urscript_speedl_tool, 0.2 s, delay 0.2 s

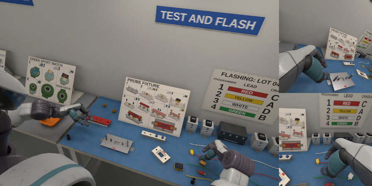R 366 767 531, -39 88 29, 61 1 80, 18, tips 21 31 154, 23 85 155, 9 55 93. L -261 728 700, 75 61 -26, -33 0 -94, 8, tips 21 -38 154, 23 -78 155, 9 -54 93. Camera 858, 3 59 81, 100 -4 0

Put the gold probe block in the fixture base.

speedl(in_tool([-0.008, 0.003, -0.003, 0.01, -0.01, 0.01]), a=5) # right
rq_move(216) # right
set_thumb([0.000, 0.000, 0.000]) # right
set_index([0.000, 0.000, 0.000]) # right
set_middle([0.000, 0.000, 0.000]) # right
speedl(in_tool([0.000, 0.000, 0.000, 0.00, 0.00, 0.00]), a=5) # left
rq_move(240) # left
set_thumb([0.000, 0.000, 0.000]) # left
set_index([0.000, 0.000, 0.000]) # left
set_middle([0.000, 0.000, 0.000]) # left
